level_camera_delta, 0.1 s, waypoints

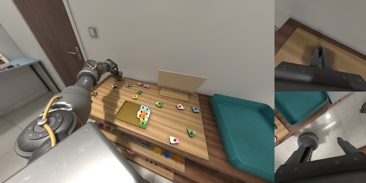R 565 246 -82, 0 100 0, 76 0 -65, 110. L -199 525 875, 7 79 61, 99 0 -12, 11. Base. Head 41 39. Camera 567, 0 64 77, 100 0 0

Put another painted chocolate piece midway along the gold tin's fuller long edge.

R500500501 L500499499500499500496 B500500500 E497500
